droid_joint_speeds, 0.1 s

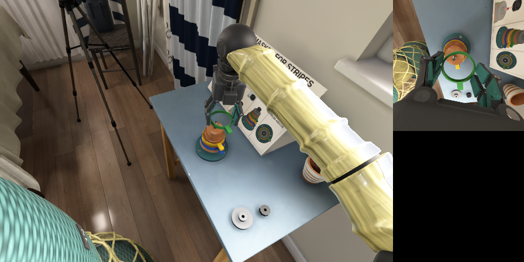R joints 101 24 95 104 102 97 -152, 660 61 941, -1 -1 -100, 80 -60 0, 70. Torso joints 469. Camera 314 -225 1413, 41 47 -78, 79 -61 4

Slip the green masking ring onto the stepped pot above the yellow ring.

[-0.16, -0.07, -0.07, 0.05, -0.17, -0.10, 0.01, 0.47, 0.006]
